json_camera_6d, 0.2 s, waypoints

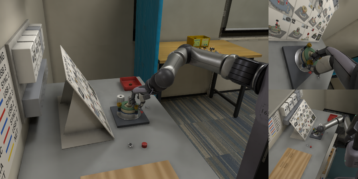R 11 70 947, -13 85 50, -70 -44 57, 10, tips 10 28 104, 20 50 105, 5 51 105, -8 36 47. Base. Camera 546, 4 -90 -43
{"arm": {"position": [0.011, 0.070, 0.947], "rotation": [-0.704, 0.280, -0.653, -0.699, -0.437, 0.566], "gripper": 0.010, "thumb": [0.010, 0.028, 0.104], "index": [0.020, 0.050, 0.105], "middle": [0.005, 0.051, 0.105], "ring": [-0.008, 0.036, 0.047]}, "base": [0.000, 0.000, 0.000]}

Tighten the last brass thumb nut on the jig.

{"arm": {"position": [0.010, 0.070, 0.947], "rotation": [-0.705, 0.284, -0.650, -0.698, -0.438, 0.566], "gripper": 0.000, "thumb": [0.012, 0.034, 0.102], "index": [0.020, 0.047, 0.104], "middle": [0.005, 0.048, 0.103], "ring": [-0.008, 0.036, 0.047]}, "base": [0.000, 0.000, 0.000]}
